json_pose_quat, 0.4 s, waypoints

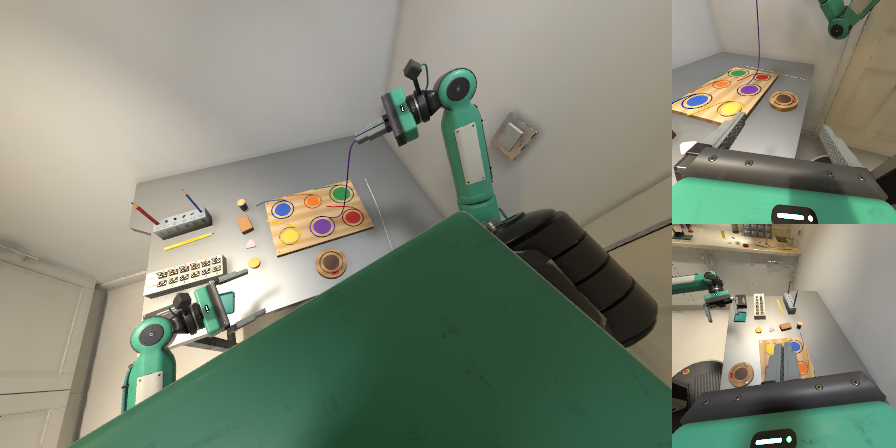R 483 -335 1207, 40 77 -49, 91 -30 28, 2. L 380 62 944, 5 -95 -32, -99 -1 -12, 110. Base. Camera 113 -38 1545, 47 -29 -84, -52 -85 0
{"right": {"position": [0.483, -0.335, 1.207], "rotation": [0.187, -0.656, -0.562, -0.469], "gripper": 0.002}, "left": {"position": [0.380, 0.062, 0.944], "rotation": [0.374, 0.551, -0.598, 0.447], "gripper": 0.110}, "base": [0.000, 0.000, 0.000]}

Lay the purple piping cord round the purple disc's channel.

{"right": {"position": [0.455, -0.243, 1.172], "rotation": [0.182, -0.675, -0.542, -0.467], "gripper": 0.003}, "left": {"position": [0.380, 0.062, 0.943], "rotation": [0.374, 0.550, -0.598, 0.447]}}
